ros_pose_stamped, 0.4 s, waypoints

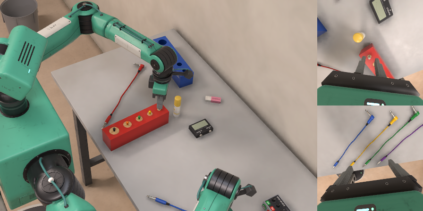R 425 -474 965, 0 0 -100, 0 -100 0, 110. L 564 55 908, -1 0 -100, -64 -77 1, 28. Base. Camera -81 -957 2205, 36 57 -74, 87 -50 4
right_pose: {position: {x: 0.4253, y: -0.4739, z: 0.9654}, orientation: {x: -1.000, y: 0.000, z: 0.001, w: 0.001}}
right_gripper: {position: 0.1100}
left_pose: {position: {x: 0.5640, y: 0.0546, z: 0.9080}, orientation: {x: 0.940, y: -0.340, z: -0.003, w: 0.002}}
left_gripper: {position: 0.0279}
base: {forward: 0.0000, left: 0.0000, turn_left: 0.000}

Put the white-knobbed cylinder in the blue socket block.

right_pose: {position: {x: 0.4252, y: -0.4739, z: 0.9651}, orientation: {x: -1.000, y: 0.000, z: 0.001, w: 0.001}}
left_pose: {position: {x: 0.5633, y: 0.0549, z: 0.9036}, orientation: {x: 0.940, y: -0.341, z: -0.004, w: 0.002}}
base: {forward: 0.0003, left: 0.0002, turn_left: 0.000}
